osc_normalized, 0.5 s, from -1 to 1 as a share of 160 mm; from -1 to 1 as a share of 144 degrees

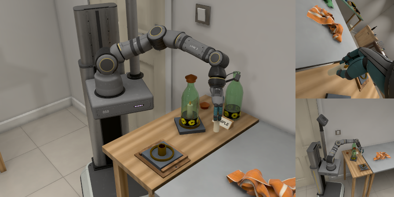R 498 345 111, 0 0 -100, 87 -49 0, 15, tips 13 24 105, 20 51 105, 5 52 105. Base. Camera 1392 -170 774, -84 23 -50, 28 96 -4

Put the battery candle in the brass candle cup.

[0.138, -0.647, 0.184, 0.000, 0.000, -0.003, 0.99, -0.001, 0.028, -0.009, -0.001, -0.010, -0.002, -0.002, -0.008, -0.004, 0.000, 0.000, 0.000]
